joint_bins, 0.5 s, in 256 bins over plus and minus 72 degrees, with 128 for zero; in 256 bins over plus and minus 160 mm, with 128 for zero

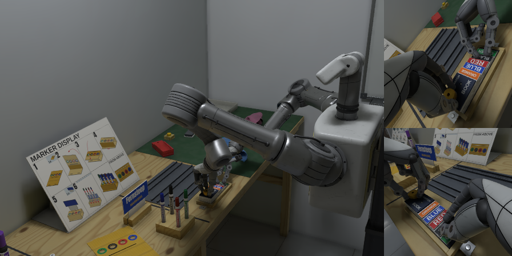R joints 64 65 -91 125 38 -16 90, 519 -51 35, -31 59 -74, 88 47 0, 0, tips 17 39 134, 17 63 135, 7 47 80, -11 44 72. L joints 112 48 -117 123 -132 39 -86, 516 69 54, 0 0 -100, -87 49 0, 18, tips 16 -33 134, 25 -66 135, 7 -67 135, -11 -47 60. Torso joints 633. Base. Camera -184 1319 916, 48 -79 -39, -86 -50 -3

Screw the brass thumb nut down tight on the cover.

128 128 128 128 128 128 128 6 128 127 128 128 128 128 128 128 128 128 128 128 128 128 128 128 128 128 128 76 126 149 133 129 117 130 128 115 131 128 129 130 128 128 128 128
